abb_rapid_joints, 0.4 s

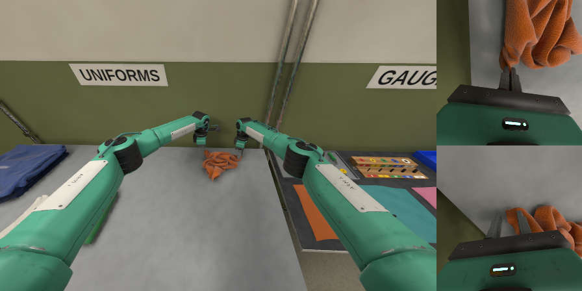R joints 77 5 -91 28 89 -81 -46, 788 -133 819, -8 4 -100, -93 35 9, 34. L joints 79 10 -88 47 -98 84 -50, 768 90 869, 0 1 -100, -100 -3 0, 3. Torso joints 640. Base. Head 0 40. Camera 143 0 1441, 76 0 -65, 0 -100 0
T_ROB_R: MoveAbsJ [77.1,5.1,-90.6,28.0,89.1,-81.0,-46.4], vmax, fine, tool0;
T_ROB_R: g_MoveTo 34.3;
T_ROB_L: MoveAbsJ [79.5,9.7,-88.0,47.4,-98.4,83.5,-50.2], vmax, fine, tool0;
T_ROB_L: g_MoveTo 2.9;
Set_torso [640.3];
Set_base [0.0,0.0,0.0];
Set_head [0.0,39.9];

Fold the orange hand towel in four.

T_ROB_R: MoveAbsJ [76.7,4.8,-90.6,27.4,88.9,-80.7,-46.7], vmax, fine, tool0;
T_ROB_L: MoveAbsJ [79.5,9.8,-88.0,47.5,-98.5,83.5,-50.2], vmax, fine, tool0;
T_ROB_L: g_MoveTo 0.0;
Set_base [0.1,0.0,0.0];
